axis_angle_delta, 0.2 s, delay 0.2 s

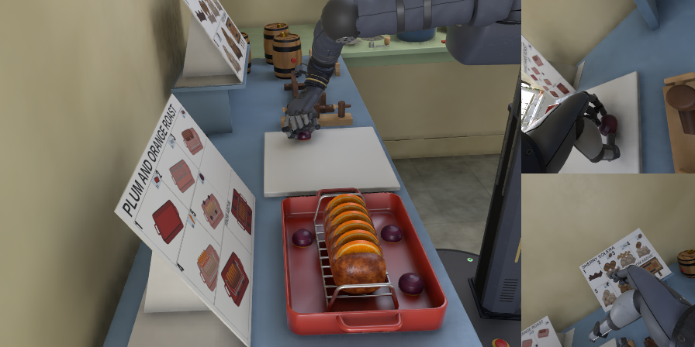R 481 -179 430, 42 84 -35, 90 -43 5, 96, tips 15 -12 123, 21 106 124, 4 106 125, -13 107 122, -28 104 102. L 498 61 19, -17 19 -97, -73 -68 0, 22, tips 17 -21 106, 17 -72 108, 6 -44 70, -10 -40 61, -21 -39 56. Base. Camera 412 1250 591, 15 -86 -50, -99 -14 -6

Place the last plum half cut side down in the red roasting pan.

right position: 0.0 0.0 0.0
left position: -0.1 1.9 2.4; rotation: -0.02 -0.14 0.99 0.5; gripper: 1.9; thumb: 0.0 -0.2 -0.1; index: 0.0 0.3 -0.1; middle: 0.0 0.0 -0.3; ring: 0.0 0.0 -0.1; little: 0.0 -0.1 -0.1
base: 0.0 0.0 0.0
